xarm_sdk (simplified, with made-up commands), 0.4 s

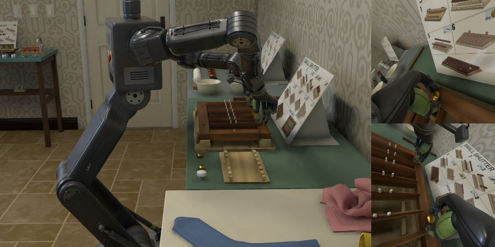R 481 -139 67, 1 1 -100, 80 60 1, 27, tips 15 26 124, 23 67 125, 6 68 125, -10 40 66, -21 39 59. L 545 109 69, 1 0 -100, -81 -58 -1, 26, tips 15 -26 124, 24 -67 125, 6 -67 125, -10 -40 66, -22 -39 60. Base. Camera -208 -1700 588, 23 93 -30, 97 -25 -2
right.set_servo_cartesian([481.1, -139.5, 66.9, 179.3, 0.1, 126.6])
right.set_gripper_position(236)
right.move_thumb(14.7, 25.9, 124.4)
right.move_index(23.3, 67.5, 125.2)
right.move_middle(6.4, 67.7, 125.2)
right.move_ring(-10.0, 40.3, 65.7)
right.move_little(-21.5, 38.6, 59.5)
left.set_servo_cartesian([545.4, 108.9, 69.1, -179.4, -0.4, -54.2])
left.set_gripper_position(233)
left.move_thumb(14.7, -25.9, 124.2)
left.move_index(23.8, -67.2, 125.4)
left.move_middle(5.9, -67.1, 124.9)
left.move_ring(-9.6, -40.1, 65.9)
left.move_little(-21.6, -39.4, 59.6)
base.move(0.0, 0.0, 0.0)

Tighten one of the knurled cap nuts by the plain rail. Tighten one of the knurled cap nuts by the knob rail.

right.set_servo_cartesian([482.1, -139.3, 67.4, 179.1, -0.1, 130.1])
right.set_gripper_position(234)
right.move_thumb(14.7, 25.7, 124.4)
right.move_index(23.2, 67.5, 125.2)
right.move_middle(5.9, 67.4, 125.2)
right.move_ring(-10.1, 40.2, 65.8)
right.move_little(-21.4, 39.2, 59.2)
left.set_servo_cartesian([544.1, 111.0, 67.5, -179.4, 0.1, -49.9])
left.move_thumb(14.0, -25.8, 124.2)
left.move_index(23.7, -66.6, 125.5)
left.move_middle(5.9, -66.9, 124.9)
left.move_ring(-9.6, -40.2, 65.6)
left.move_little(-21.4, -39.4, 59.6)
